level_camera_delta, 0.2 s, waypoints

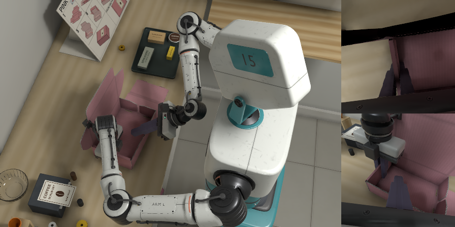R -94 1461 831, -79 61 0, 1 1 100, 0. L -182 1564 770, 0 100 0, 37 0 93, 9. Base. Camera 2399, 2 85 53, 100 -2 0

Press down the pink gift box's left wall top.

R484506454500482513500 L501504499500500500496 B500500500
